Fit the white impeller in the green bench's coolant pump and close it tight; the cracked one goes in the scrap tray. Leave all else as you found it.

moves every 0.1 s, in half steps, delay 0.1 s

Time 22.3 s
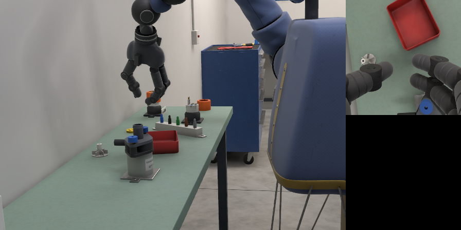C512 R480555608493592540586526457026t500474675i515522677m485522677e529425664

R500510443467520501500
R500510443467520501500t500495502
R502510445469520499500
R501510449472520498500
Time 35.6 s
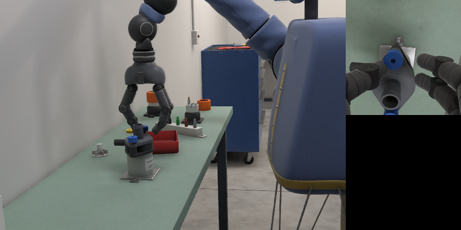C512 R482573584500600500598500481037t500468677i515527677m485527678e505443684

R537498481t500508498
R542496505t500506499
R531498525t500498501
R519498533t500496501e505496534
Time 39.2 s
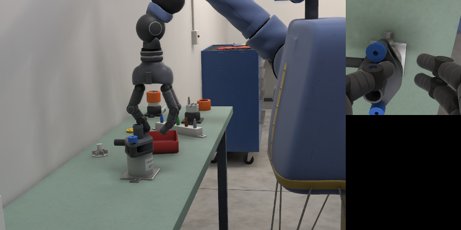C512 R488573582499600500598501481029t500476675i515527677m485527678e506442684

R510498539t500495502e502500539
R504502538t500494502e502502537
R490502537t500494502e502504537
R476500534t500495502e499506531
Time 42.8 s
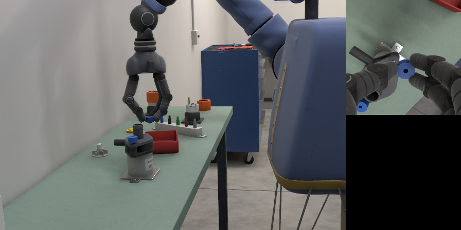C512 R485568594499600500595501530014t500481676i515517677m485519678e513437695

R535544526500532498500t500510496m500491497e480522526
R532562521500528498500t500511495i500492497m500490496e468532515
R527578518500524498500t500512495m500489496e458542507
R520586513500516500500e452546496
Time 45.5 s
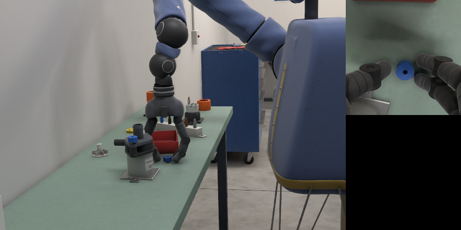C512 R494600602500600500600500500032t500472676i515527678m485527678e497453694

R500470498
R499444496500502500500e528470512
R496420489500506500500e540458513
R493404478500510500500
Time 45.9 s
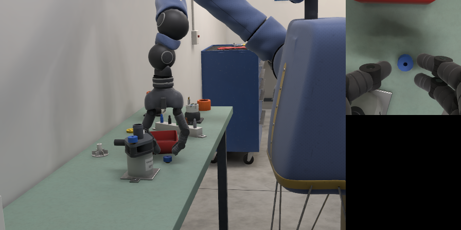C512 R494589601500600499600500498032t500472676i515527678m485527678e503447697

R488402471502516500500
R480410461502522500500
R476424452500528500500e520476474
R472442443500532500500e509486461
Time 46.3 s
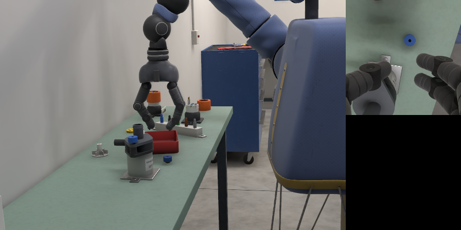C512 R490570593500600500598500483032t500472676i515527678m485527678e510440695

R469452438500536500500e500496453
R467464435500538500500e491504449
R467474434500538500500e486508444
R467484434500538500500e482514441
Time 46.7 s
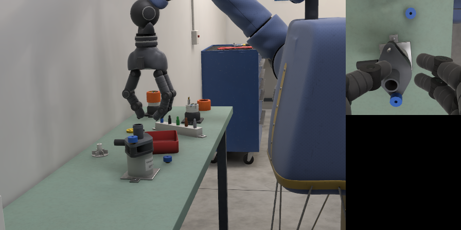C512 R482562580500600500590500457032t500472676i515527678m485527678e509439683

R467494434500538500500e480520442
R469502438500538500500e477524444
R472508443500534502500e477526448
R479508455500526502500e480522461
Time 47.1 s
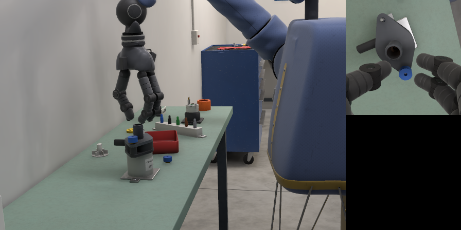C512 R476562569501600500577500436032t500472676i515527678m485527678e506442674

R488506471500516502500e487514475
R495502487500508502500
hold
hold
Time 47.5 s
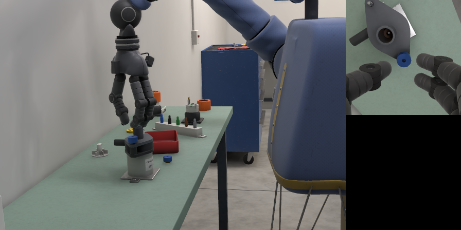C512 R474563563500600500570501428032t500472676i515527678m485527678e504445667

hold
R502510498
R500524500
R500538500
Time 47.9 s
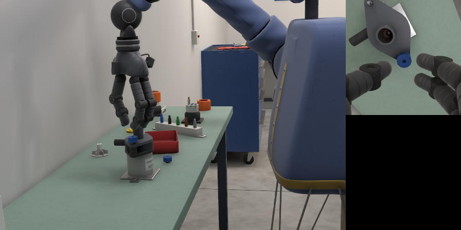C512 R474566564500600500570500428032t500472676i515527678m485527678e502447667

R500542500498500500500
R500534498
R502520498
R502506498
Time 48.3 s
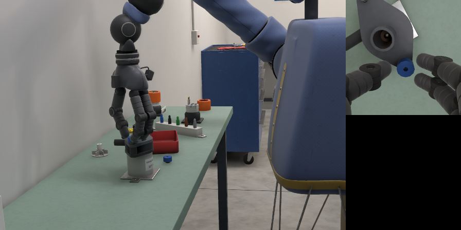C512 R473573564500600499570500428032t500472676i515527678m485527678e499450667

hold
hold
Rt500504501i500495500m500496501
hold
Rt500504500i500495500m500495500
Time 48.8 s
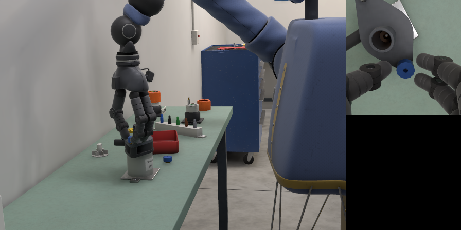C512 R473573564500600499570500428031t500473676i515526678m485526678e498451667

Rt500506500i500495500m500494500
Ri500495500m500494500
Rt500505500i500495500m500494500
Rt500501500i500495500m500499500
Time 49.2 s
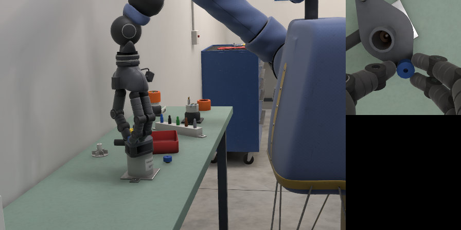C512 R473573564500600499570500428017t500480677i515519678m485519679e498451667

Rt500506498i500496499m500494498
R502500498t500518492i500488494m500486494
Rt500528486i500480490m500478490
R502498498500476500500t500530485i500478490m500476490e510490492
R501496496502436500500
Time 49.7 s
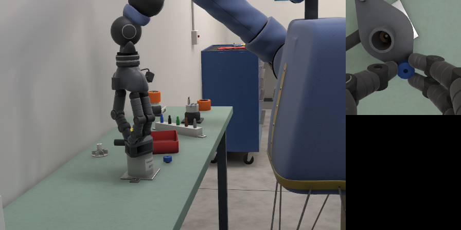C512 R473574564500600499574499433012t500482676i515516677m485518678e499450667

R501496496502408502500m500477490
R503498495500400502500i500480491e531470482
R503498495500396500500m500476490
R503498495500394500500
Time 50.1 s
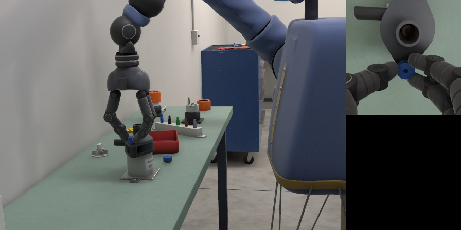C512 R473574563500600499599500487012t500482676i515515677m485517678e504445664

R505496495500410502500e531474478
R505496497500450502500
hold
R504498499500498500500
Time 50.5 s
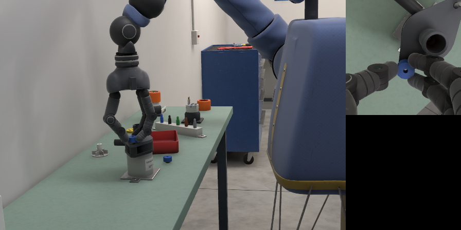C512 R473574563500600500593500538012t500482676i515515677m485517678e510440661

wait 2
Rt500518492i500488495m500486494
Rt500503499i500498499m500497499
Rt500499500i500501500m500501500
Rt500498500i500502500m500502500
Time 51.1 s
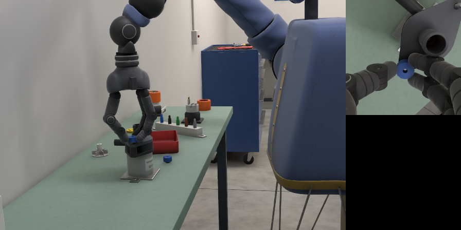C512 R473573563500600500592500538014t500480677i515516677m485518678e511440661

R503498497t500498499i500504500m500504500
Rt500495499i500507500m500507500
Rt500493500i500510501m500508500
Rm500505500
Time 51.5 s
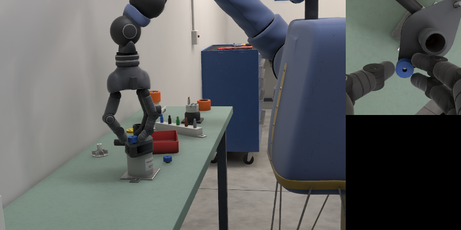C512 R473573563500600500592500538024t500476676i515522677m485523678e511440660

Ri500504500
Rt500499500i500501500
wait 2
R502498500500512500500
R502498500500542500500
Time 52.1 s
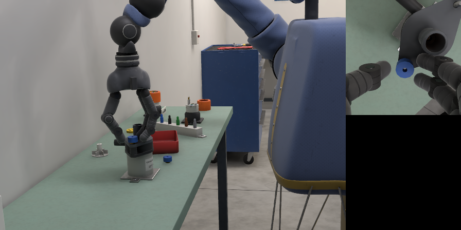C512 R473573563500600500593500537033t500471676i515527678m485527678e510440661

R502498500500570500500
R502498502500580500500e470526514
R504498501500570500500
R515500497500538500500
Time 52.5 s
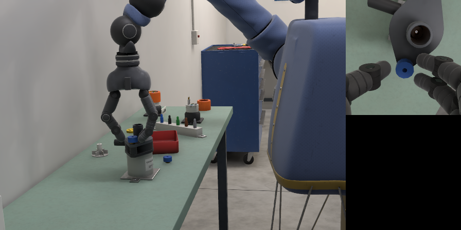C512 R473573563500600499599500489033t500471676i515527678m485527678e505444664

R523502489502512498500
R521500478
R519498467t500501500
R522498464
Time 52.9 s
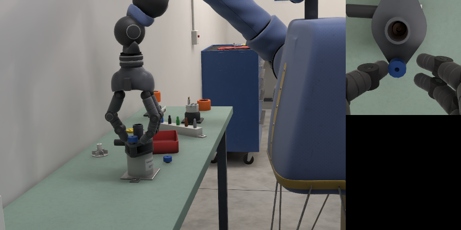C512 R476574561500600500598500478038t500467677i515527678m485527678e504445661

R531500472t500507499
R539500490t500509498e505496497
R539498509t500510498
R533498526t500510498
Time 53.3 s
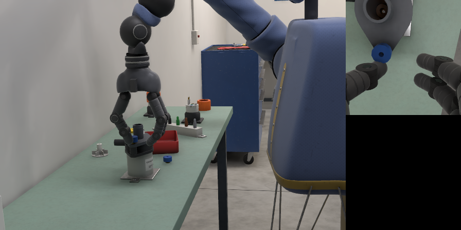C512 R481574556500600500598500479038t500466678i515527678m485527678e505445658

R520498539t500507499
R507498541t500502500
R496500538t500498501
R483500531500500500500t500496501
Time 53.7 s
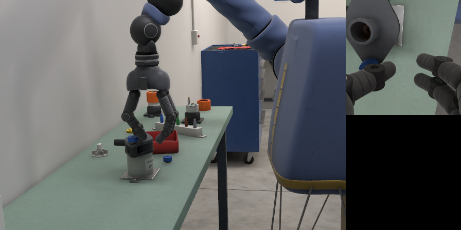C512 R485573563500600500598500479026t500478675i515527678m485527678e505444666

R475500519t500495501
R469498501t500493502
R470498485t500492502
R478498471t500492502e500504471
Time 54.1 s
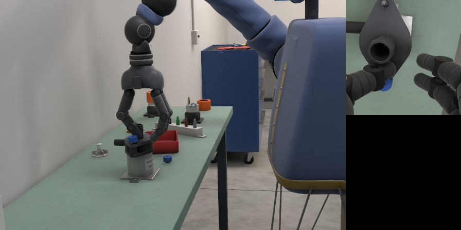C512 R481574567500600500598500479027t500477675i515527678m485527678e505444668

R488498461t500494501
R497500458t500499500
R506498462t500503499
R516498465t500506499
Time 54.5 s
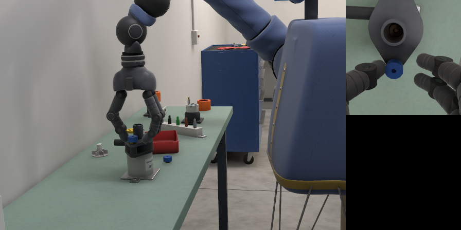C512 R477574561500600501598500478040t500464678i515527678m485527678e505445661

R528498473t500508499
R537498490t500509498
R540498507t500510498
R536498524t500512497
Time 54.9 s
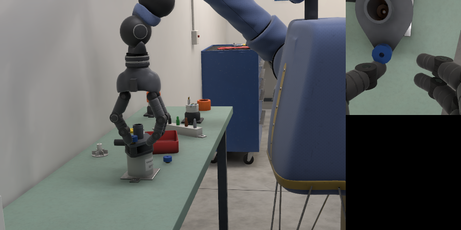C512 R482574556500600500598500480039t500466678i515527678m485527678e505445659

R524498540t500510498e501492533
R509498543t500503500
R496498538t500498501
R483500529t500496501
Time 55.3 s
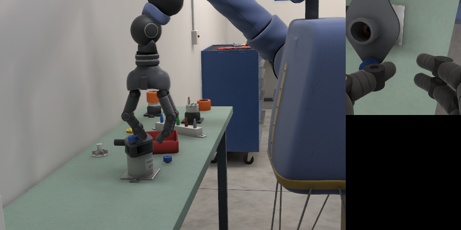C512 R485573563500600500598500479026t500479675i515527678m485527678e506443666

R475500519t500495501
R469498501t500493502
R471498483t500492502
R480498471t500492502
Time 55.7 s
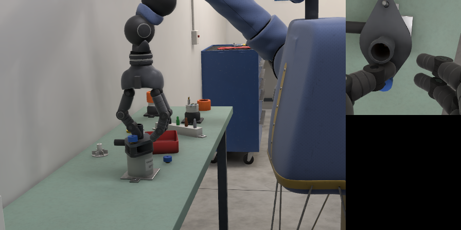C512 R481573567500600500598500479027t500477675i515527678m485527678e505444668

R488498461
R497498458
R507498460e503504468
R518498465t500506499e504502472
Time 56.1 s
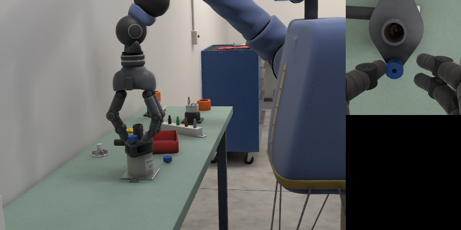C512 R477573561500600500598500479040t500464678i515527678m485527678e505445661

R528498473t500508499e502500482
R537498490t500509498e500498498
R540498507t500511498
R536498524t500511497
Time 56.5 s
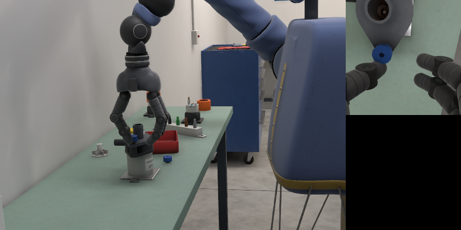C512 R481573556500600500598500479039t500465678i515527678m485527678e505445659

R524498540t500509498
R509498543
R498498538t500498501
R483498529t500496501
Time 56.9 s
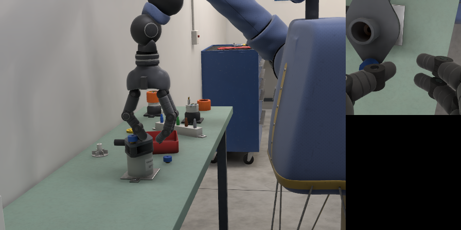C512 R485573564500600500598500479025t500479675i515527678m485527678e505444667

R476500517t500494501
R469498499t500493502
R471498483t500492502e498504481
R480498471t500493502e500504471
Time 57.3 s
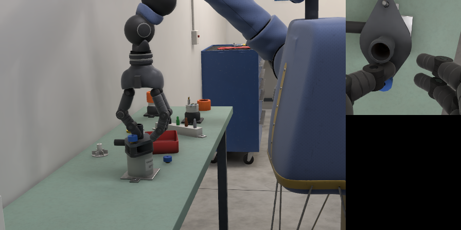C512 R481573567500600500598500479028t500476675i515527678m485527678e504444668

R488498461t500495501e499506467
R495500458e497508467
R499500465t500504499e498508473
R502498480t500506499e497504485
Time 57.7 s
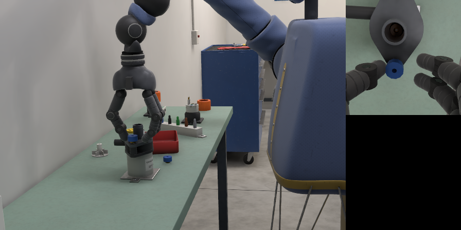C512 R477573562500600500598500479040t500465678i515527678m485527678e505445662

Rt500507499
Rt500506499
R505498497t500507499
R508498490
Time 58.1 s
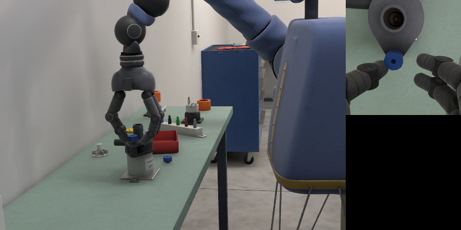C512 R476573559500600500598500479037t500468677i515527678m485527678e505445660

R518498475t500507498
R531498470t500508498
R541498489
R540498513t500502499
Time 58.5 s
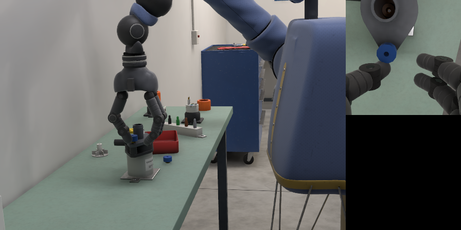C512 R480573555500600500598500479030t500474676i515527678m485527678e505445658

R526498530t500497500
R515498536t500496501
R510498539t500494502e500496537
R501500541t500492503e500496537
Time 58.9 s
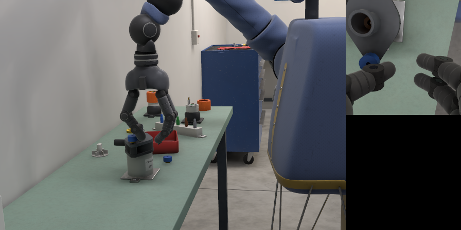C512 R486573561500600500598500480027t500477675i515527678m485527678e505444665

R485500540t500491503e499498534
R471500529t500492502
R465498502t500496501
R470498477t500501499
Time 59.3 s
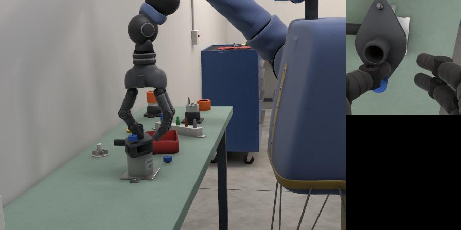C512 R482573568500600500598500479035t500469677i515527678m485527678e505443670

R485498464t500503499
R496498462t500504499
R496498460
R501500459t500510498
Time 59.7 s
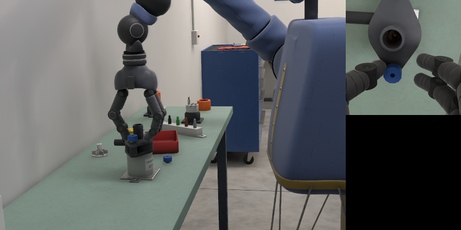C512 R477573563500600500598500478040t500464678i515527678m485527678e504445664

R513500458t500512497
R528500465t500511497e504502474
R539498490t500509498e505496497
R540496515t500501500e502494521
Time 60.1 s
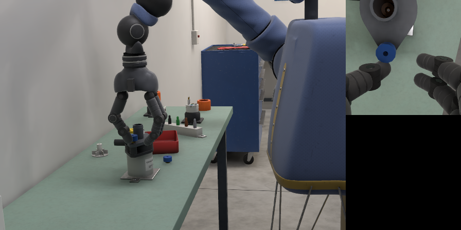C512 R479573555500600500598500479031t500474676i515527678m485527678e505446657

R528498531t500497501e497496534
R515498536t500495501e496496536
R508500539t500494502e496498538
R501500541t500492502e496498538
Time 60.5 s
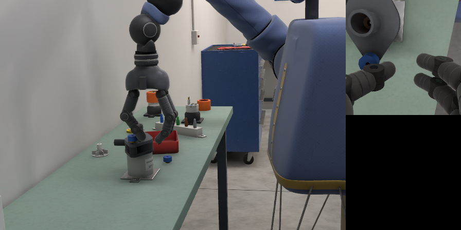C512 R485573560500600500598500480027t500478675i515527678m485527678e505444663

R485500542t500491502e496500536
R473500529t500491502
R465500502
R470498477t500501500
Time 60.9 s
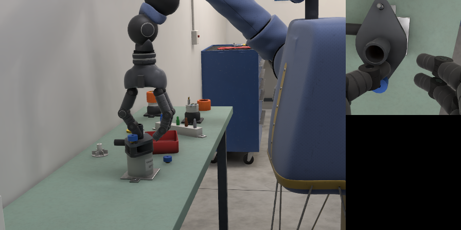C512 R482573568500600500598500479035t500469677i515527678m485527678e505444670

R485498464t500503499
R496498462t500504499
R496498462t500507499
R500500461t500510498
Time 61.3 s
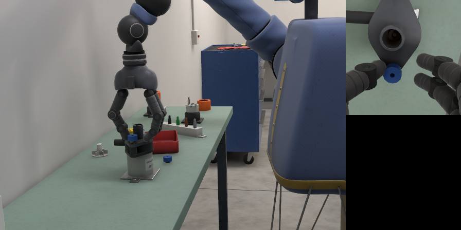C512 R477573563500600500598500478041t500464678i515527678m485527678e504445664

R513500458t500511498e501506466
R528500467t500510498e504502474
R539498490t500507499e502498498
R538496514t500499500e500496520
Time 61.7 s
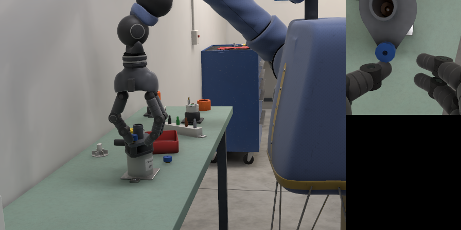C512 R479573555500600501598500479030t500474676i515527678m485527678e505446657

R528498531t500496501e497496532
R517498536e496496538
R510500539t500495501e496498538
R501500541t500494501e498500538
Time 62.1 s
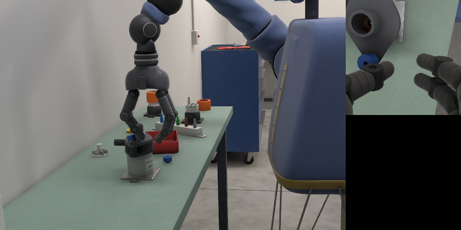C512 R485573560500600500598500479028t500476675i515527678m485527678e505444663

R485500540t500494501e496500536
R473500531
R465498511t500500501
R461498489t500501500
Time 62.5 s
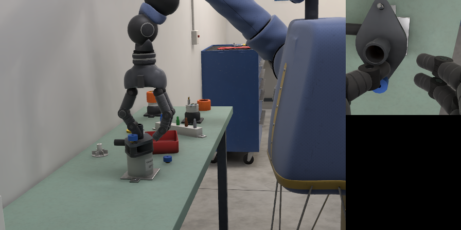C512 R481573569500600500598500479035t500470677i515527678m485527678e504444670

R459496471t500502500
R465494466
R480494477
hold
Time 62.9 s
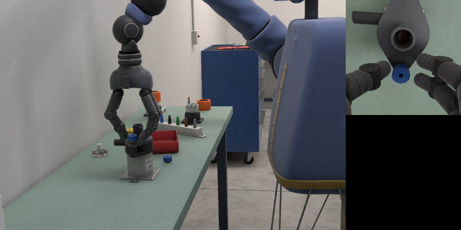C512 R473573563501600500598499479033t500471677i515527678m485527678e504446664

R502498500
hold
hold
Rt500503500i500498500m500498500
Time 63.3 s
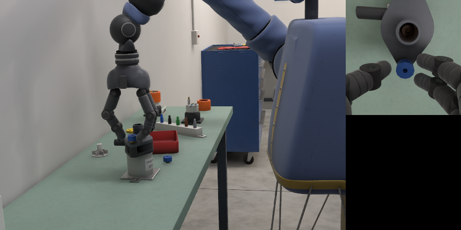C512 R473572563500600500598500479033t500472677i515527678m485527678e504446664

Rt500511500i500490500m500489500
Rt500512500i500489500m500488500
Rt500502500i500499500m500499500
Rt500504498i500498499m500497499
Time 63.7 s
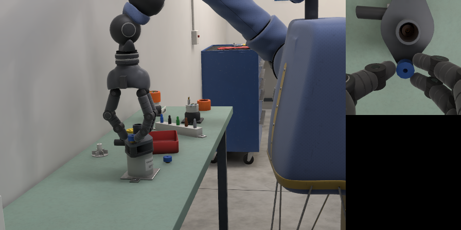C512 R473572563500600500598500479017t500480677i515519678m485519679e504446664

Rt500510496i500495498m500493497
Rt500513495i500491497m500490496
R502496498t500510496
R502494498500498500500t500508497i500494498m500492497
